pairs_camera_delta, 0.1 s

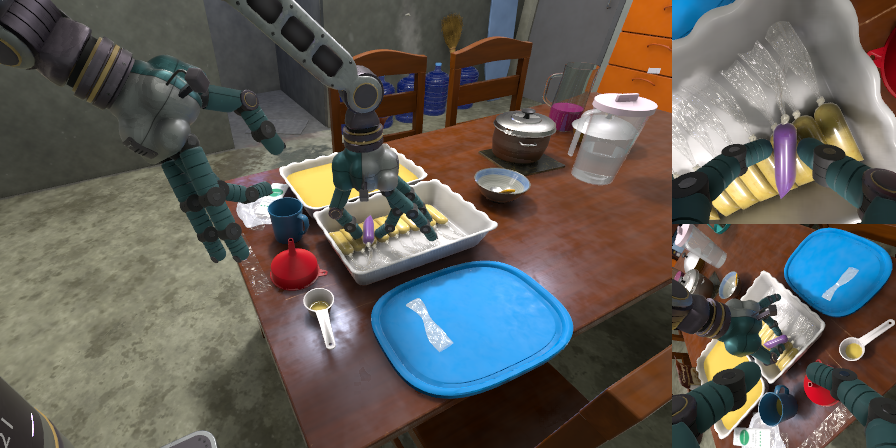R -124 -102 622, 69 36 63, -20 93 -31, 54, tips 0 -43 232, 37 164 207, 0 40 235, -37 164 207. L 83 14 914, 10 80 60, -99 3 13, 29, tips 0 31 231, 37 -151 217, 0 -26 233, -37 -148 219. Camera 619, -3 -80 -60

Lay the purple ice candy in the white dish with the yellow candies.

R: position x=+0 y=+0 z=+0 grip=-1 thumb thumb_x=+0 thumb_y=+0 thumb_z=+0 index index_x=+0 index_y=+0 index_z=+0 middle middle_x=+0 middle_y=+0 middle_z=+0 ring ring_x=+0 ring_y=+0 ring_z=+0 | L: position x=-1 y=-19 z=-15 rotation rx=+0.0 ry=-0.1 rz=+0.1 grip=+14 thumb thumb_x=+0 thumb_y=+6 thumb_z=+1 index index_x=+0 index_y=-13 index_z=-11 middle middle_x=+0 middle_y=-8 middle_z=+2 ring ring_x=+0 ring_y=-16 ring_z=-13
